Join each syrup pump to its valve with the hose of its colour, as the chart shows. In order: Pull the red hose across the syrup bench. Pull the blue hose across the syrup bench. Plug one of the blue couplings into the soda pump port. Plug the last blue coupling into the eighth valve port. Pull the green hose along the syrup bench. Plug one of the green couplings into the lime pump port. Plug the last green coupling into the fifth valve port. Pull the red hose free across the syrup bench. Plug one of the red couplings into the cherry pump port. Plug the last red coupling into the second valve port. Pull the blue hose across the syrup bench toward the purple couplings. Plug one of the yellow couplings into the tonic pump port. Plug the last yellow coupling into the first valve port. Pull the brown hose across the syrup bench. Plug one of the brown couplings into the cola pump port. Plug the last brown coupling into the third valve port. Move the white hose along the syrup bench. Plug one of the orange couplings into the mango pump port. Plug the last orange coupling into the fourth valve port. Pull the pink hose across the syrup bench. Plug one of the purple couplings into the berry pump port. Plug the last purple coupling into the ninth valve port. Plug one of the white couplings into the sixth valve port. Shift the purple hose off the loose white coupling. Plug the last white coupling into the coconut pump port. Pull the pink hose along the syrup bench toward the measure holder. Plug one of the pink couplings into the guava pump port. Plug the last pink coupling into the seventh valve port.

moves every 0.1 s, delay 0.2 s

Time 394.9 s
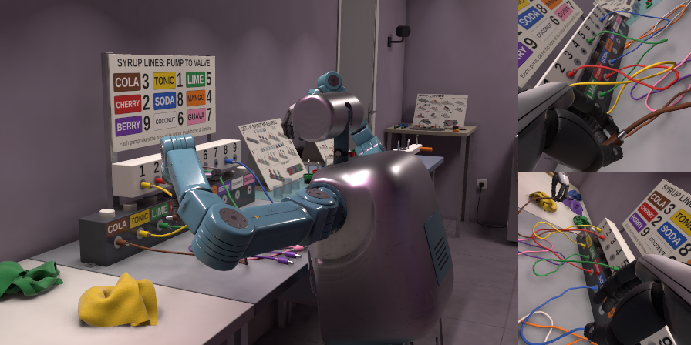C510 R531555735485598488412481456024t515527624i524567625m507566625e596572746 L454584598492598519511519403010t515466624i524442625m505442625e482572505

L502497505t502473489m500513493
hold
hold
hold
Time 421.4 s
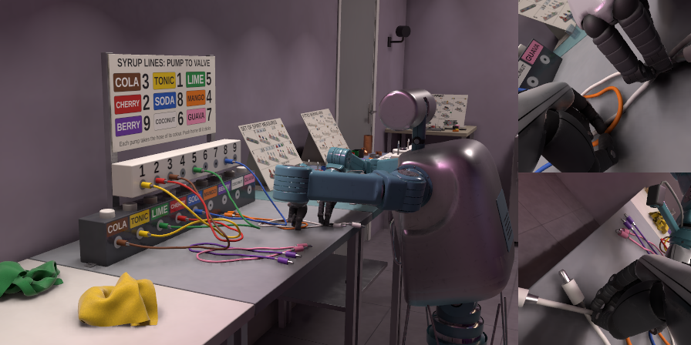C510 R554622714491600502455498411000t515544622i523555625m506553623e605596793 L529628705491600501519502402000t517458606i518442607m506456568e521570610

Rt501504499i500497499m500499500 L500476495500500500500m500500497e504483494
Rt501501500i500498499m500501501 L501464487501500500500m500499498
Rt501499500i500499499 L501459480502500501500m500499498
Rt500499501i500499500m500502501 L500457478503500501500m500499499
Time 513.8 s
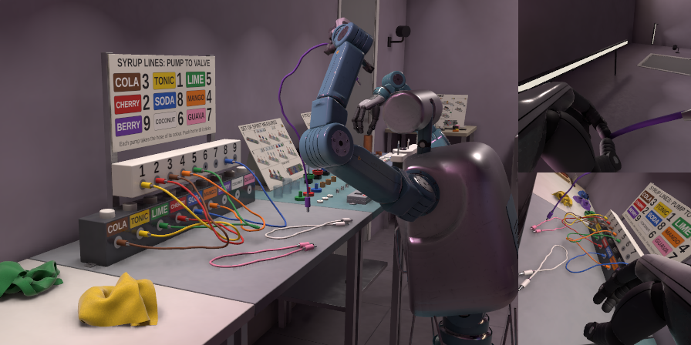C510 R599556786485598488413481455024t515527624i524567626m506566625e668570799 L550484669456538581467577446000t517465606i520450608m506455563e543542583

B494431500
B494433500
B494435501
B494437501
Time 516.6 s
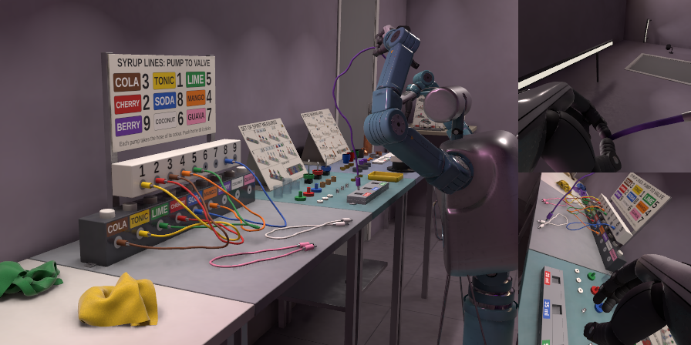C510 R644556858485598488413481455024t515527624i524567626m506566625e711570868 L593485744455545577473575440000t517465606i520450608m506455563e587538655

L493500508496496495500
L492501508496496495500
L492501508496495494500
L492501508496495494500
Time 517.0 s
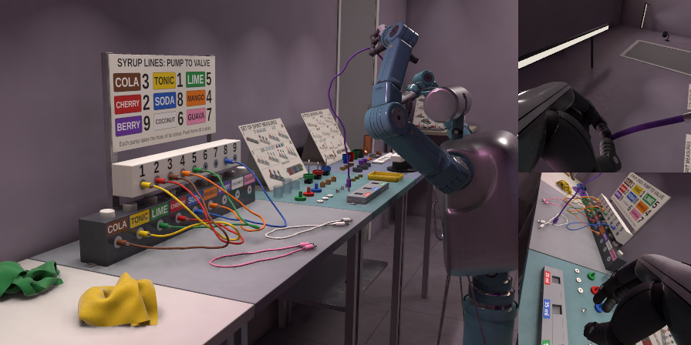C510 R644556858485598488413481455024t515527624i524567626m506566625e711570868 L590485747454553571482573434000t517465606i520450608m506455563e588535659

L492501508496495494500
L492501509497495494500
L491500509497495494500
L492500508497495494500
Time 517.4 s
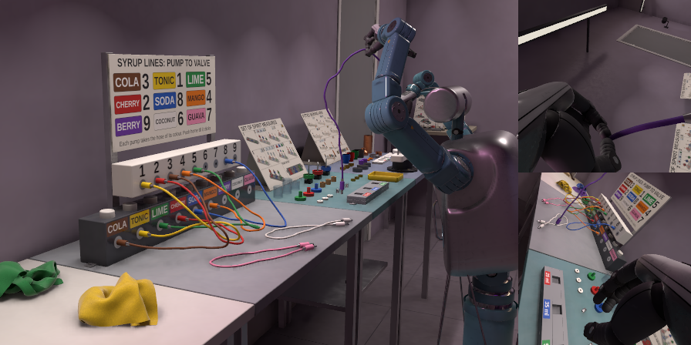C510 R644556858485598488413481455024t515527624i524567626m506566625e711570868 L586486750454561564494570429000t517465606i520450608m506455563e589531663

L492501508498495493500
L492501508499495493500e499496514
L491501508499495493500
L491501509498495492500
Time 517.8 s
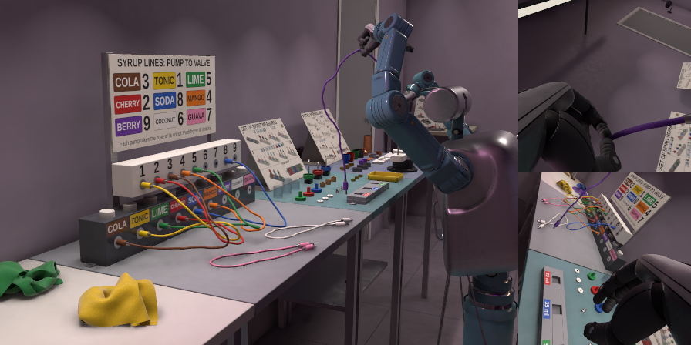C510 R644556858485598488413481455024t515527624i524567626m506566625e711570868 L583487753456568559506568427000t517465606i520450608m506455563e589528668

L491501509499495492500
L492501508499495493500
L491501508499494493500
L491501508500494492500
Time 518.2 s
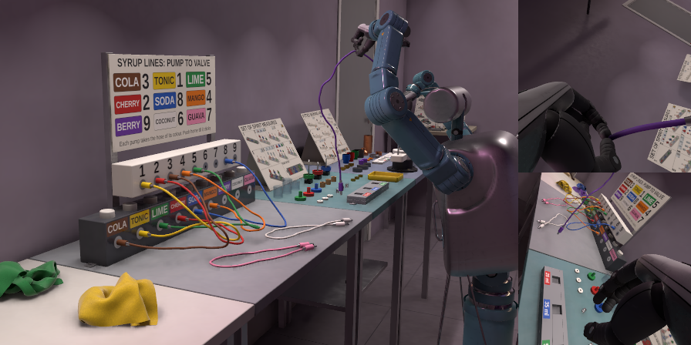C510 R644556858485598488413481455024t515527624i524567626m506566625e711570868 L579488757460574555519565426000t517465606i520450608m506455563e590526673

L492501508501494492500
L491501508501494492500
L491501508501494492500
L491501508502495492500
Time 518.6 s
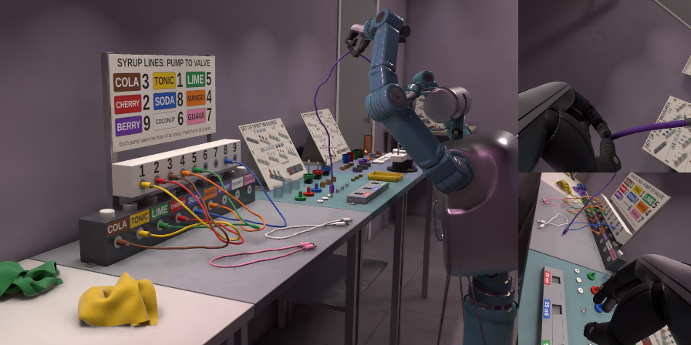C510 R644556858485598488413481455024t515527624i524567626m506566625e711570868 L575488760465578551533562429000t517465606i520450608m506455563e591524677

L491501508502495492500
L491502508502494492500
L491501508503493492500
L491501508503493492500
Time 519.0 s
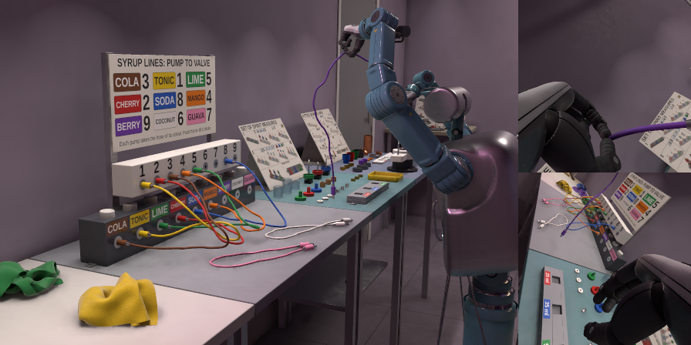C510 R644556858485598488413481455024t515527624i524567626m506566625e711570868 L571489763471581551546558433000t517465606i520450608m506455563e592523681

L491502508503494492500
L491502508504494493500
L491502507505493493500
L491501507505493492500
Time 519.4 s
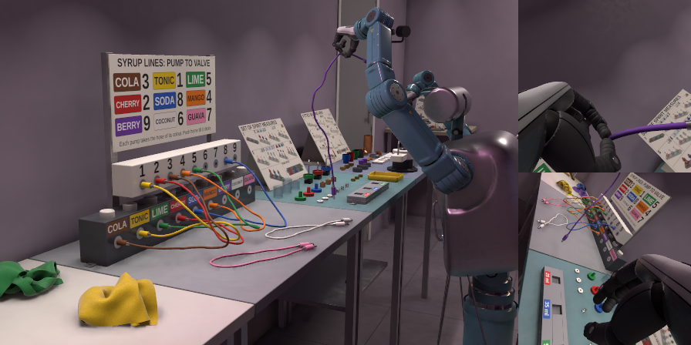C510 R644556858485598488413481455024t515527624i524567626m506566625e711570868 L568490767476582552559555441000t517465606i520450608m506455563e592522684

L491501508505494492500e502498504
L491502508505493493500
L491502507506493494500
L491502508506493493500
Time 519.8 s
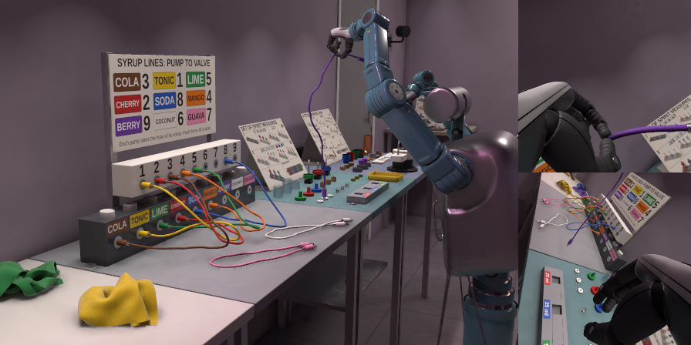C510 R644556858485598488413481455024t515527624i524567626m506566625e711570868 L564490771480581556571551451000t517465606i520450608m506455563e593522686

L491502508507493493500
L492502508507493494500
L492503507507493494500
L491503508508492494500
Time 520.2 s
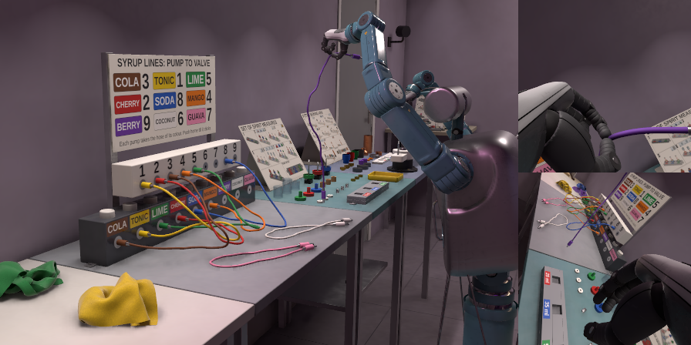C510 R644556858485598488413481455024t515527624i524567626m506566625e711570868 L560491774481577561580548464000t517465606i520450608m506455563e592522688

L491502508508492495500
L492502507508492495500
L492502507509492496500
L491503508509492496500
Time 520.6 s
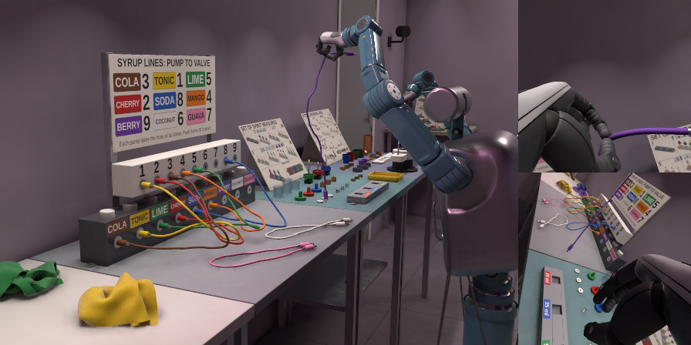C510 R644556858485598488413481455024t515527624i524567626m506566625e711570868 L556492777480571567587544479000t517465606i520450608m506455563e591523690

L491504508509492496500
L492505508509492496500
L492507508509491497500
L492510508508490497500
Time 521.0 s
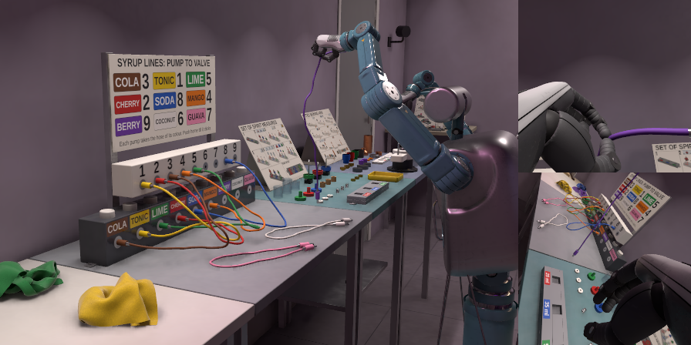C510 R644556858485598488413481455024t515527624i524567626m506566625e711570868 L553493781476563574591541495000t517465606i520450608m506455563e590524691

L494517506505491497500e498502500
L495523503501493497500e497502498
L497525497498495497500e496503495
L498527492495496497500
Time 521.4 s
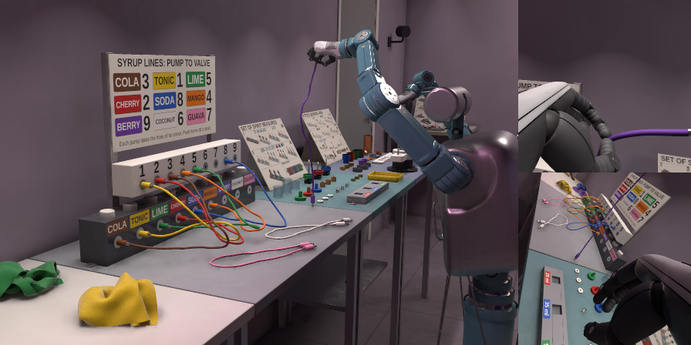C510 R644556858485598488413481455024t515527624i524567626m506566625e711570868 L549499784469557576593536511000t517465606i520450608m506455563e589526691

L498526485493497498500
L497524480493498499500
L496524475493498499500
L496526474493498499500
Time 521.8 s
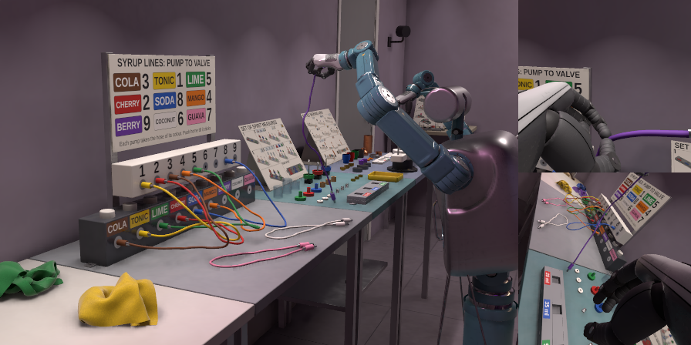C510 R644556858485598488413481455024t515527624i524567626m506566625e711570868 L548510779466563570593534514000t517465606i520450608m506455563e586528686

L496529474492497498500
L496532475491497497500e497507479
L496535476491497497500
L496536476491497497500
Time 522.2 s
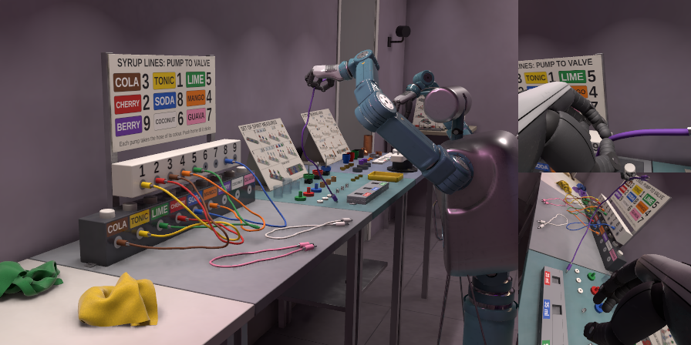C510 R644556858485598488413481455024t515527624i524567626m506566625e711570868 L546522768465571561593534514000t517465606i520450608m506455563e584532676

L496538476490497496500
L496538476490497496500
L496538477490497496500e498510484
L496539478490497496500e499509486
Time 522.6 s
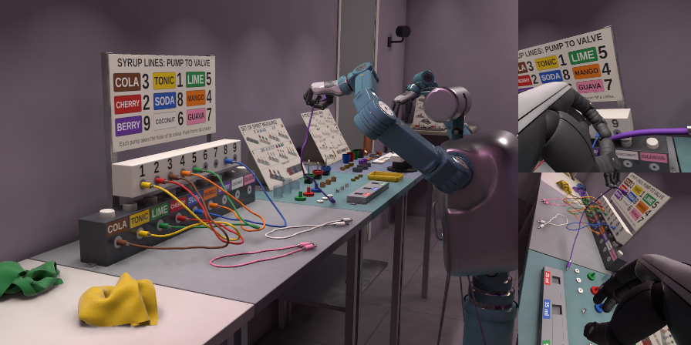C510 R644556858485598488413481455024t515527624i524567626m506566625e711570868 L545538757466580550594532514000t517465606i520450608m506455563e582538668

L496539479490497496500
L496540480491497495500
L496540481491497495500
L496540481490497494500
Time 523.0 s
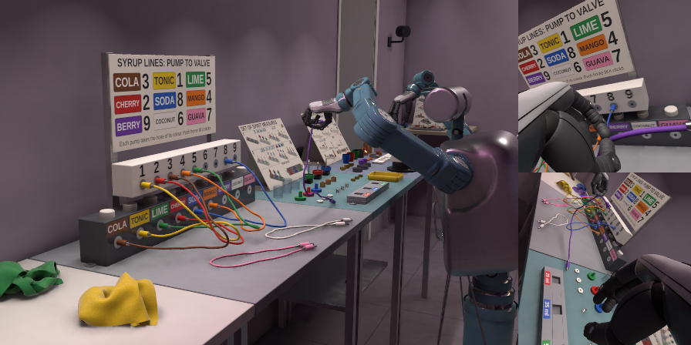C510 R644556858485598488413481455024t515527624i524567626m506566625e711570868 L543555747469588537595528513000t517465606i520450608m506455563e581543662

L495541482490498494500e497512492
L495539484491498494500e498510493
L498525491
L500508497
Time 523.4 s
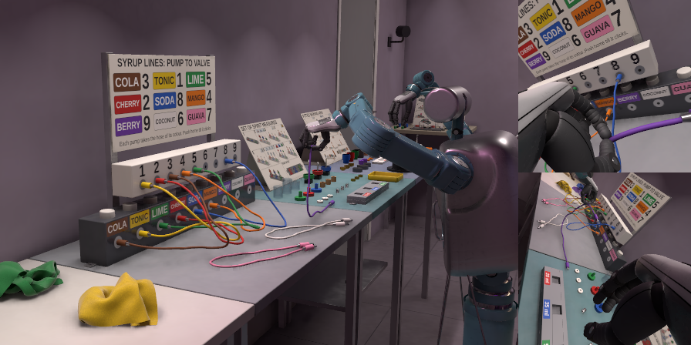C510 R644556858485598488413481455024t515527624i524567626m506566625e711570868 L542573739475594523597522514000t516465606i520450608m506455563e579548659

L500500500
hold
L500500500499500500500
L499512496497499498500
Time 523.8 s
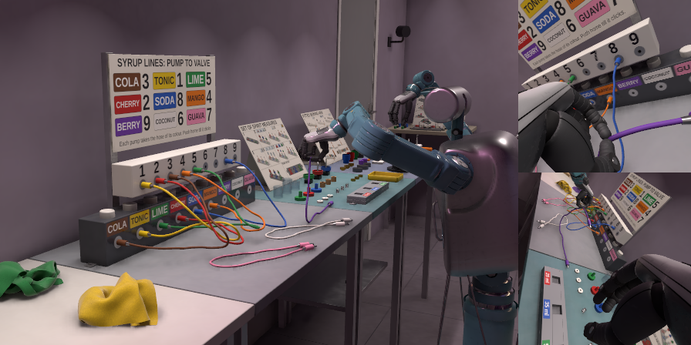C510 R644556858485598488413481455024t515527624i524567626m506566625e711570868 L541577737477595520597521514000t516465606i520450608m506455563e579549658

L497530490494498495500
L495541486492498494500
L495543484491499494500e497511498
L496542485491499494500
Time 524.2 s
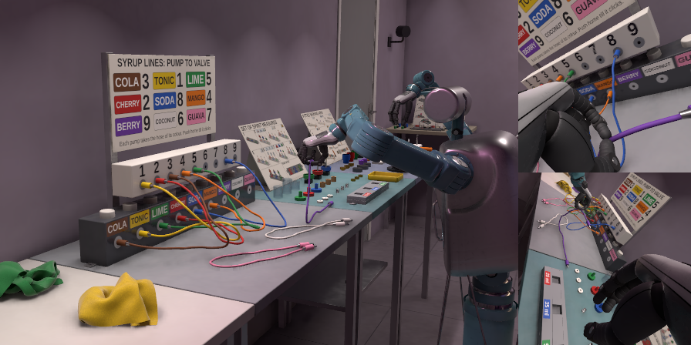C510 R644556858485598488413481455024t515527624i524567626m506566625e711570868 L541586734481597514598517514000t516465606i520450608m506455563e578553658

L497540487492499494500
L497536489493499494500
L498532490494499494500
L500529491494500495500
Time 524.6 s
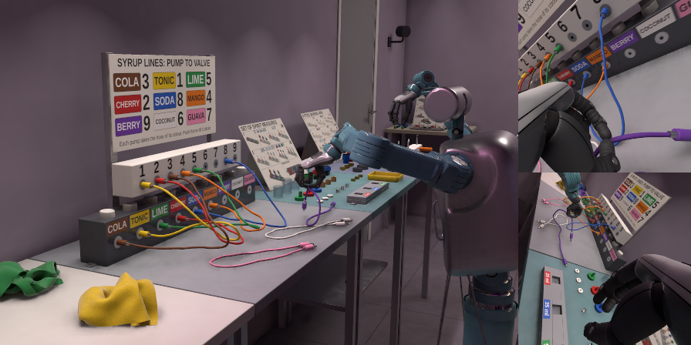C510 R644556858485598488413481455024t515527624i524567626m506566625e711570868 L539603728490599501598510514000t516465606i520450608m506455563e576558657

L501527492495500495500
L500519495497500497500
L500508498
hold
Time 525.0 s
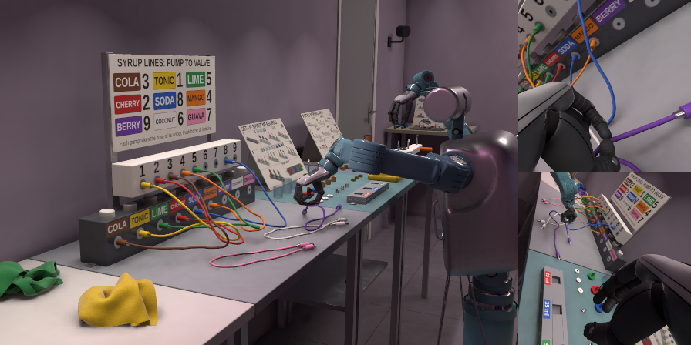C510 R644556858485598488413481455024t515527624i524567626m506566625e711570868 L540615724497600494599503514000t516465606i520450608m506455563e575562658

hold
hold
hold
hold
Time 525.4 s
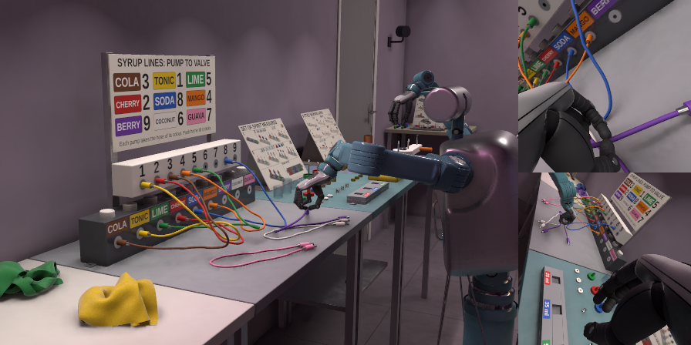C510 R644556858485598488413481455024t515527624i524567626m506566625e711570868 L540616724498600493599503514000t516465606i520450608m506455563e575562658

hold
hold
hold
hold
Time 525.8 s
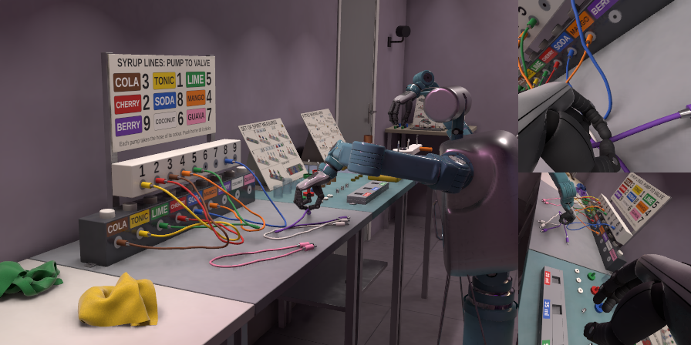C510 R644556858485598488413481455024t515527624i524567626m506566625e711570868 L540616724497600493599503514000t516465606i520450608m506455563e575562657

hold
hold
hold
hold
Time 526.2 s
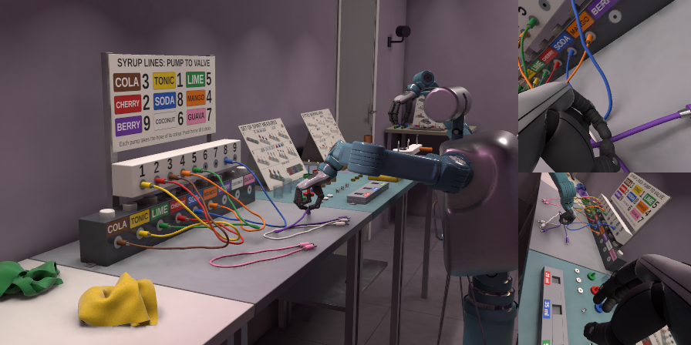C510 R644556858485598488413481455024t515527624i524567626m506566625e711570868 L540616724497600493599503514000t516465606i520450608m506455563e575562657

hold
hold
hold
hold
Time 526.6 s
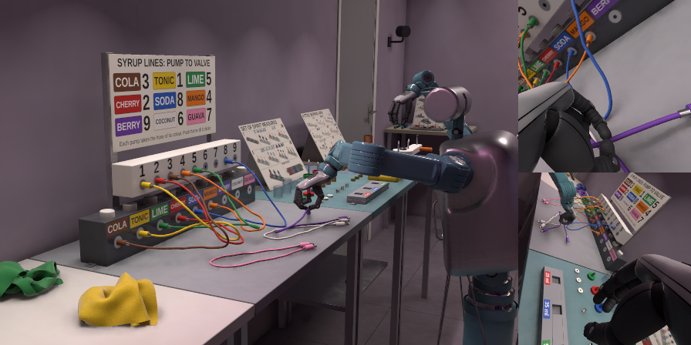C510 R644556858485598488413481455024t515527624i524567626m506566625e711570868 L540616724497600493599503514000t516465606i520450608m506455563e575562658

hold
hold
hold
Li502510494
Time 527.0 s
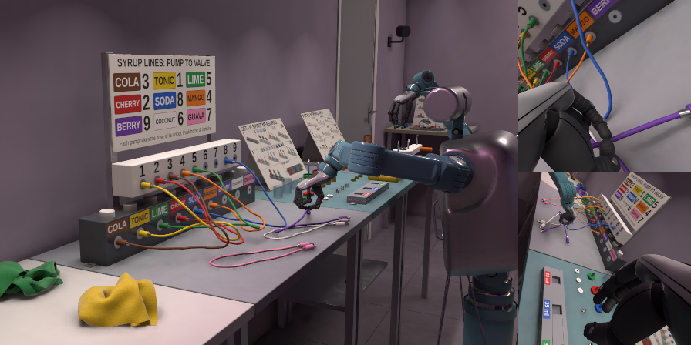C510 R644556858485598488413481455024t515527624i524567626m506566625e711570868 L540616724497600493599503514000t516465606i520450608m506455563e575562658

Lt502496502i500503503m500501505
Lt502509513i497482516m499501525
Lt502532518i499461518m498481552
Lt497540514i502456512m498447555
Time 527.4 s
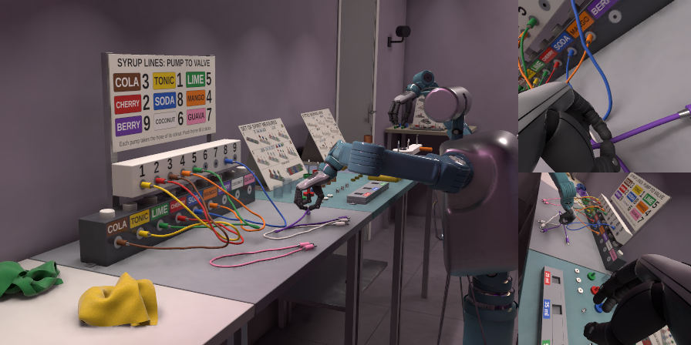C510 R644556858485598488413481455024t515527624i524567626m506566625e711570868 L540616724497600493599503514000t517466611i519448615m506458571e575562658

Lt498535504i503467502m499439535
Lt498519498i506480497m502458510
Lt500509498m502481500
Li503494498
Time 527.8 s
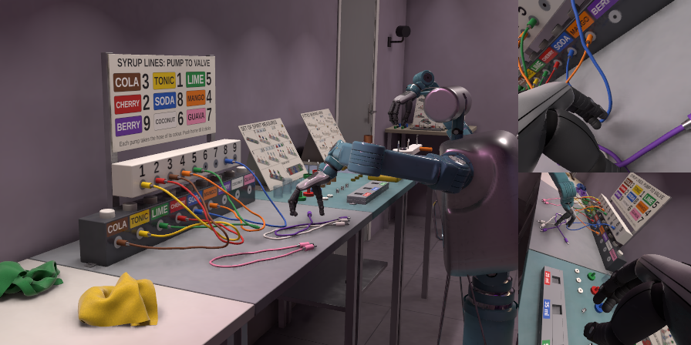C510 R644556858485598488413481455024t515527624i524567626m506566625e711570868 L540616724497600493599503514093t515509624i521400626m505400626e575562657

L501497499500502500500t500496501i501501500m501504500
L503486495500509501500t500489501i500508500m500511499e508493485
L507474490501518502500t500485501i500509500m500511500
L511467484502525502500t500488500i500507499m500511500
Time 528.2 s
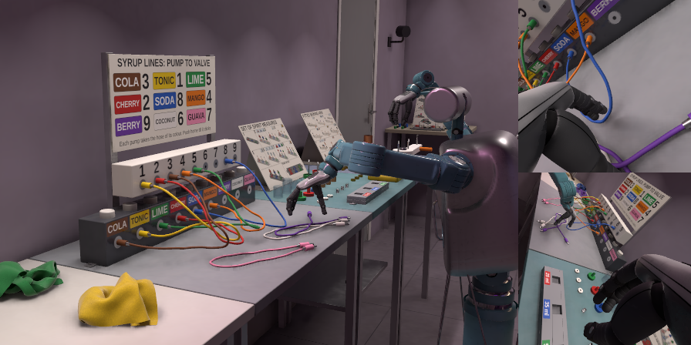C510 R644556858485598488413481455024t515527624i524567626m506566625e711570868 L540614723497600493600504508091t515507624i524401626m506401625e576561655

L512466481502528502500t500489500i500508499m500512500
L512465480503529502500t499488500i500510500m500512500
L513465480503529502500t500487500i500511500m500512500
L513466479503530502500t500489500i500512500m500512500
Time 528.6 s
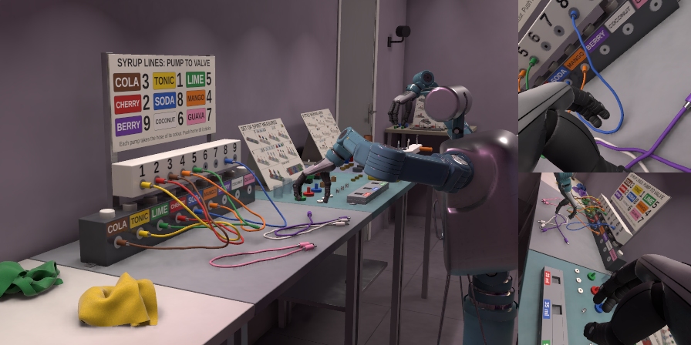C510 R644556858485598488413481455024t515527624i524567626m506566625e712570868 L545600716492600499595508470062t515491625i523413625m506415625e587563637

L513466480503530502500t500491500i500512500m500512500
L512465480503530501500t500491500i500512500m500511500
L512464480503530500500t500492500i500506500m500505500
L512462479504530500500t500497500i500505500m500503500
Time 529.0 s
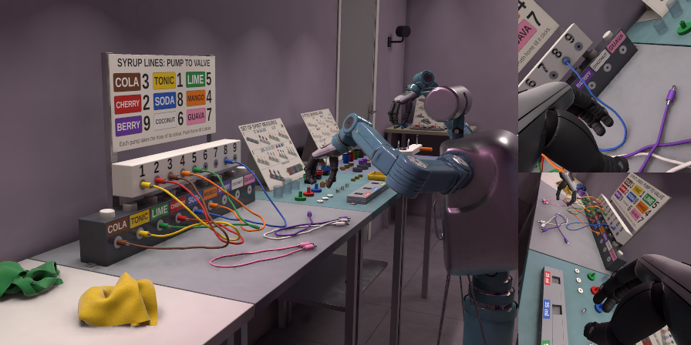C510 R644556858485598488413481455024t515527624i524567626m506566625e712570868 L550585707490599508573513433034t515478625i524428626m506430626e598569626

L512461478504529499500i500502500
L513459477503528499500t500496499i500504499m500504499
L514459478502527499500t500499500i500501500m500501500
L513462480501522499500t500499500
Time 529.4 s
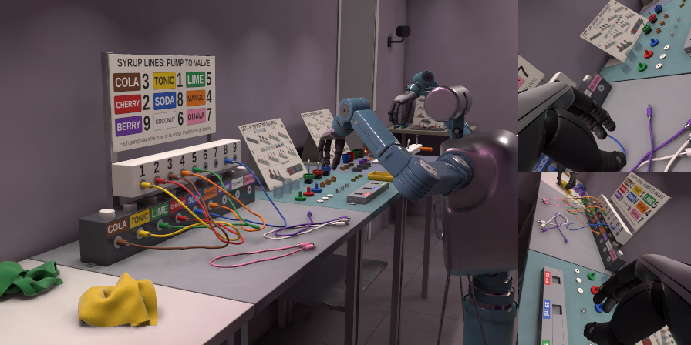C510 R644556858485598488413481455024t515527624i524567626m506566625e712570868 L556568698495598517538518409026t515474624i523433625m506434625e601569624

L511469484501515499500
L507483491500508499500m500499500
L502495497
hold
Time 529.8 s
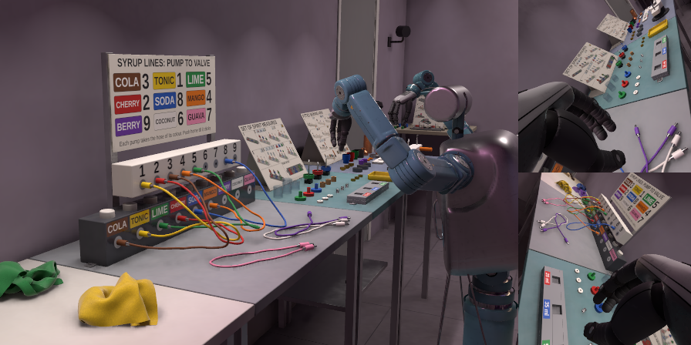C510 R644556858485598488413481455024t515527624i524567626m506566625e712570868 L561555692499598520516520403025t515473624i524433626m506434625e598565627

hold
B500501500
B501505500
B502511500
